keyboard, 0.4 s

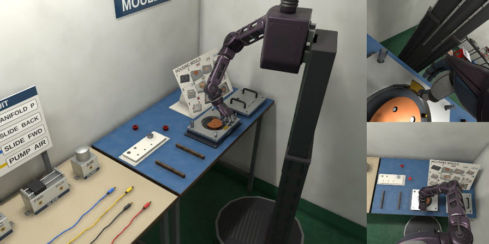R 223 993 1431, 1 100 -1, 79 -1 -61, 26, tips 12 20 104, 20 58 105, 5 59 106, -9 35 55, -18 33 49. Base. Camera 1070, 0 57 82, 100 0 0

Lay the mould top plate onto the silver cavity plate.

> r1 ring 0 0 1 little 0 -1 1
